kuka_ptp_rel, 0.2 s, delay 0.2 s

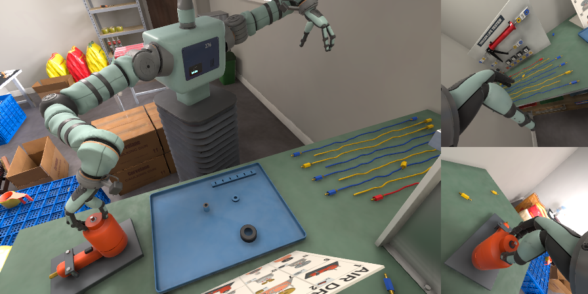R joints 13 85 -6 96 97 -130 158, 379 -612 155, 1 0 -100, -24 -97 0, 35, tips 13 15 105, 21 62 106, 5 62 106. L joints 93 85 -54 124 115 -102 94, 455 232 363, 0 0 -100, -100 0 0, 81, tips 13 10 103, 18 -89 104, 3 -90 105. Torso joints 251. Base. Camera 846 -544 609, -61 47 -64, 67 73 -10

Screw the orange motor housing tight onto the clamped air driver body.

R: PTP_REL {A1 -1.99, A2 -0.14, A3 2.13, A4 0.83, A5 -2.11, A6 2.20, A7 -3.97}
R: GRIP(45.2)
R: SET_thumb({thumb_x 0.0, thumb_y -4.6, thumb_z -0.1})
R: SET_index({index_x 0.2, index_y 5.5, index_z -1.0})
R: SET_middle({middle_x 0.0, middle_y 5.6, middle_z -0.9})
L: PTP_REL {A1 0.05, A2 -0.06, A3 -0.03, A4 0.00, A5 0.01, A6 -0.06, A7 0.07}
